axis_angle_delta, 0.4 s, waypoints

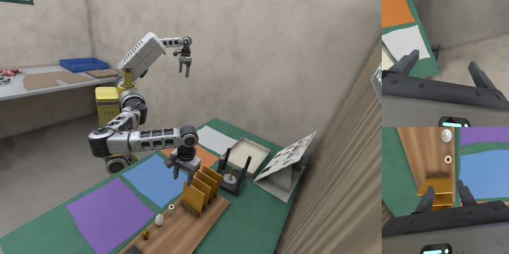R 160 -574 1033, 0 0 -100, -58 81 0, 50. L 453 190 1242, 0 0 -100, 0 100 0, 110. Base. Camera -99 -1059 1596, 41 76 -50, 91 -41 13

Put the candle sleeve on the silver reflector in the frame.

right position: -3.4 -0.7 -4.5; rotation: -0.01 0.05 -1.00 7.8
left position: 0.0 0.0 0.0; rotation: -0.10 -0.99 -0.10 0.1
